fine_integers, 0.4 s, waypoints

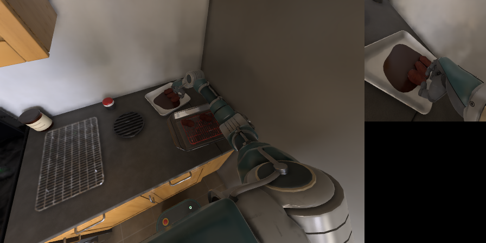R 695 -273 954, 6 2 -100, 95 31 6, 10, tips 18 29 106, 17 65 108, 6 43 74, -10 41 66, -21 38 60. Base. Head -25 55. Camera 120 -35 1552, 52 -24 -82, -42 -91 0
69548,-27257,95429,18169,25114,770,1038,1798,2882,10632,1747,6511,10767,587,4329,7398,-1011,4069,6602,-2126,3849,5951,0,0,0,-4366,9591

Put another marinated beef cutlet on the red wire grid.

68595,-27943,95798,18235,25214,574,1067,1787,2873,10612,1737,6478,10759,578,4330,7379,-1017,4080,6566,-2115,3897,5905,-20,17,0,-4356,9590
